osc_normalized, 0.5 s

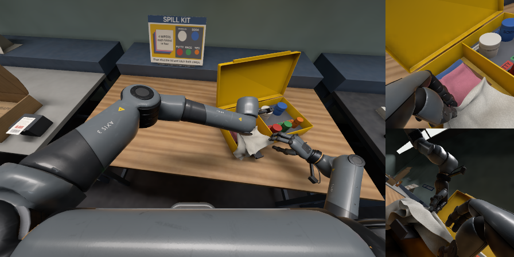R 425 -398 97, 53 54 -65, 46 46 76, 40, tips 17 19 124, 26 75 124, 6 75 125, -13 40 67. L 497 -251 111, -27 -27 -93, -95 -11 30, 0, tips 16 -39 124, 24 -53 126, 6 -53 123, -14 -43 56. Base. Head 0 55. Camera 122 0 655, 57 0 -82, 0 -100 0

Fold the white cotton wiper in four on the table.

[0.094, 0.098, 0.039, 0.000, 0.000, 0.000, 0.18, 0.000, 0.000, 0.000, 0.000, 0.000, 0.000, 0.000, 0.000, 0.000, 0.000, 0.000, 0.000, 0.000, 0.000, 0.000, 0.000, 0.000, 0.000, 1.00, 0.000, 0.000, 0.000, 0.000, 0.000, 0.000, 0.000, 0.000, 0.000, 0.000, 0.000, 0.000, 0.000, 0.000, 0.000, 0.000, 0.000]
